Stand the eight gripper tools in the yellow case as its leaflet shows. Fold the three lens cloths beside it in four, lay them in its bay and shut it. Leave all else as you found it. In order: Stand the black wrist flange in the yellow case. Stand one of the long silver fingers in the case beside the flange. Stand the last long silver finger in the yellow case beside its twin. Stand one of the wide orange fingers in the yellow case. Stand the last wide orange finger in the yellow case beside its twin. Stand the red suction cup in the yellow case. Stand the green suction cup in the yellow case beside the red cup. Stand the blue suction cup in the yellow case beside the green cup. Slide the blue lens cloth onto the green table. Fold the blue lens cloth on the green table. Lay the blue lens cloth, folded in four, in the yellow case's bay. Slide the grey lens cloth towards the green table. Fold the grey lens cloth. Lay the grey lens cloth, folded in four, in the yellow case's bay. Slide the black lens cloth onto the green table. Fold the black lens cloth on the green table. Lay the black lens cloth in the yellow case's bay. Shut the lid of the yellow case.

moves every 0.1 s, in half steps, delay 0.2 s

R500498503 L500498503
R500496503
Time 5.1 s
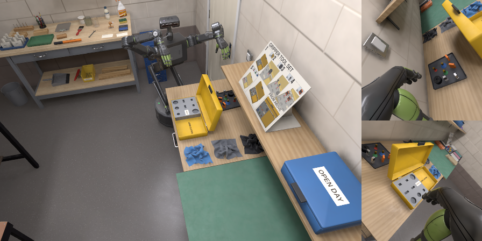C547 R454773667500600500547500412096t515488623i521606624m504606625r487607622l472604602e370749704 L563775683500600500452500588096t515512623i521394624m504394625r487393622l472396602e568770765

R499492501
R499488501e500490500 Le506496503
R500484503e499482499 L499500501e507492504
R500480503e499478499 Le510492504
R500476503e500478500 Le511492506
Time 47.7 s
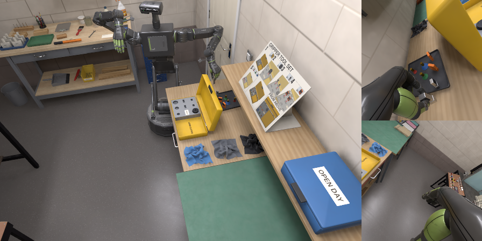C547 R378726647500600500500500400096t515488623i521606624m504606625r487607622l472604602e322703718 L546818661500600500444500583003t515466624i516442625m507455563r490457556l478458551e564759751

L417496489500478500500
L417498481501478501500
L420498478501476501500
Re500500500 L422498478501476499500e473488367
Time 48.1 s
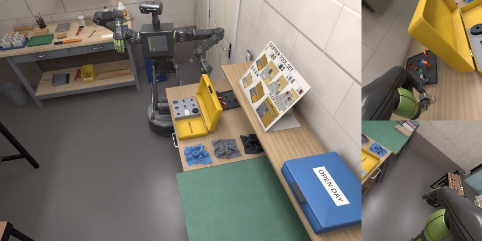C547 R378726647500600500500500400096t515488623i521606624m504606625r487607622l472604602e322703718 L528817662500600499432501573003t515466624i516442625m507455563r490457556l478458551e565758731

L422498478501478499500
L422498478500478500500
L421500479501476501500
L421498476501476501500e432490393
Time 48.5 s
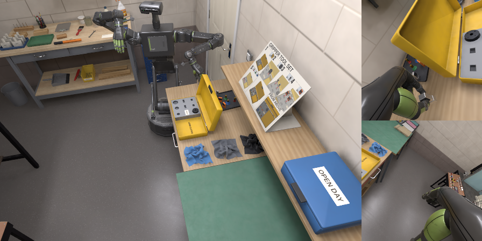C547 R378726646500600500500500400096t515488623i521606624m504606625r487607622l472604602e322703718 L512817657501600500420501560003t515466624i516442625m507455563r490457556l478458551e557757703

L425498472501476501500e425476403
L441498460500472500500e427468420
L460500447500470500500e434464438
L481502435499470501500e443462455
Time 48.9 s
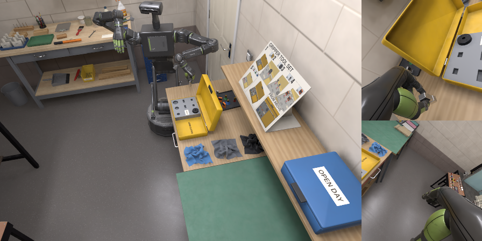C547 R378726646500600500500500400096t515488623i521606624m504606625r487607622l472604602e322703718 L495817650500600501410500544003t515466624i516442625m507455563r490457556l478458551e541753682

L498502426499468501500e450466465
L508502422500468500500e458486471
L511502422500470500500e459502473
L511506425499470501500
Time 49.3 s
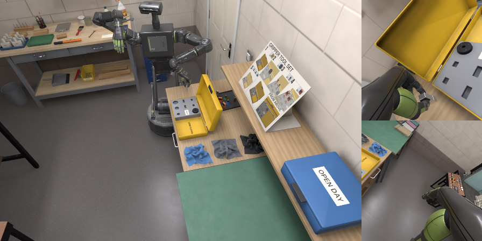C547 R378726646500600500500500400096t515488623i521606624m504606625r487607622l472604602e322702718 L492818635500600500402500521003t515466624i516442625m507455563r490457556l478458551e530746673

L514506425499470501500
L522514431499472499500
L532522438499476499500
L536526451497480500500
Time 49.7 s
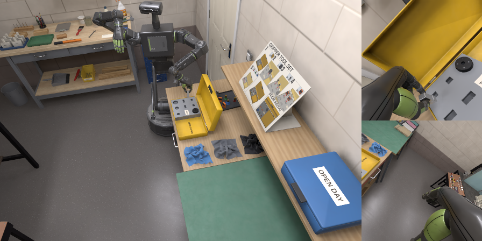C547 R378726646500600500500500400096t515488623i521606624m504606625r487607622l472604602e322703718 L495820618500600501400500498003t515466624i516442625m507455563r490457556l478458551e521750667

L534524464497484500500
L526518475499490499500
L519512485500494500500
L510504493
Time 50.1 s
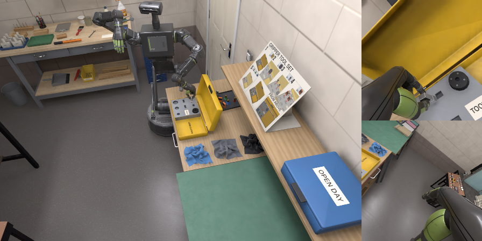C547 R378726646500600500500500400096t515488623i521606624m504606625r487607622l472604602e322703718 L502825608500600501401500483003t515466624i516442625m507455563r490457556l478458551e516756665

L503500500497498500500
hold
hold
hold
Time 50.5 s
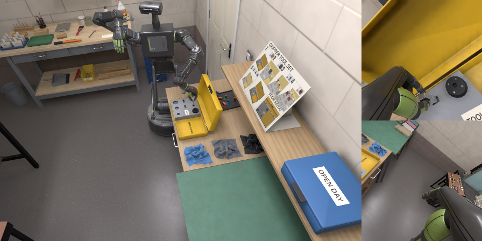C547 R378726646500600500500500400096t515488623i521606624m504606625r487607622l472604602e322703718 L503827606500600500402500481003t515466624i516442625m507455563r490457556l478458551e515756665

hold
L501498501
L503500503
hold
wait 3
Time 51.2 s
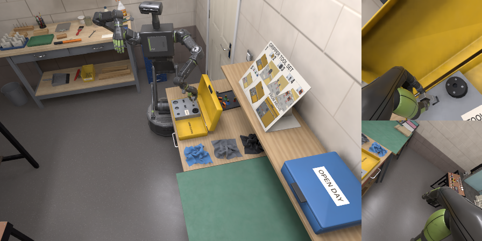C547 R378726646500600500500500400096t515488623i521606624m504606625r487607622l472604602e322703718 L503827606500600500402500481003t515466624i516442625m507455563r490457556l478458551e515757665

L501500501
L501502501500498500500
L501502501
L501502501500496500500
L501504501500496500500
L501504501500496500500
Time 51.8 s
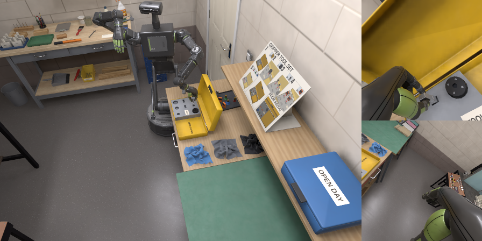C547 R378726646500600500500500400096t515488623i521606624m504606625r487607622l472604602e322703718 L504828606500600500402500479003t515466624i516442625m507455563r490457556l478458551e515757665

L501504501
L501502501500498500500
hold
hold
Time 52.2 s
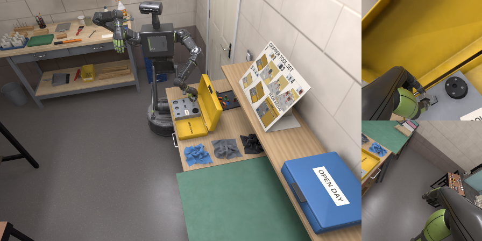C547 R378726646500600500500500400096t515488623i521606624m504606625r487607622l472604602e322703718 L504829606500600500403500477003t515466624i516442625m507455563r490457556l478458551e514758664

L500500503
L500502503
L500504503
L501504501
L501506501
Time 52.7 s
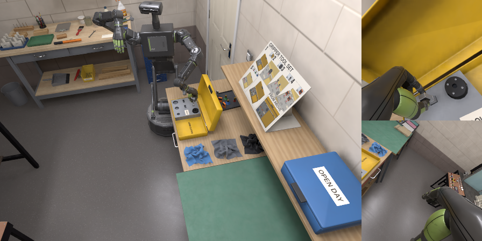C547 R378726646500600500500500400096t515488623i521606624m504606625r487607622l472604602e322703718 L504830606500600500403500477003t515466624i516442625m507455563r490457556l478458551e514759664

L501506501
L500508503
L500508503e493498498
Re501500499 L500506503e494498497
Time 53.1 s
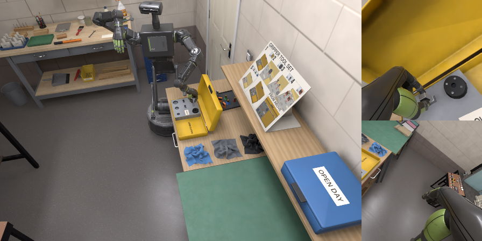C547 R378726646500600500500500400096t515488623i521606624m504606625r487607622l472604602e322703718 L504832606500600500403500477003t515466624i516442625m507455563r490457556l478458551e513760664

L501504501
L501506504
hold
L501500501
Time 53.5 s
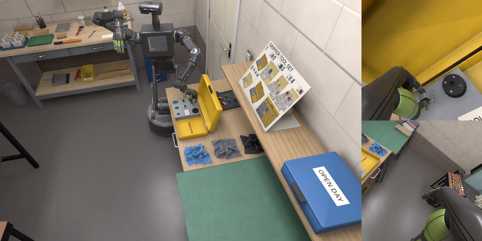C547 R378726646500600500500500400096t515488623i521606624m504606625r487607622l472604602e322703718 L504834606500600500403500477003t515466624i516442625m507455563r490457556l478458551e513760664

hold
hold
L500502503
hold
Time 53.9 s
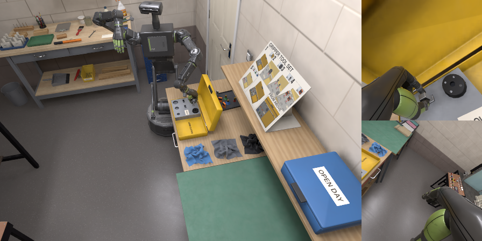C547 R378726646500600500500500400096t515488623i521606624m504606625r487607622l472604602e322703718 L504834606500600500403500477003t515466624i516442625m507455563r490457556l478458551e513760664

L501502501
hold
hold
Lt501491497i501508497
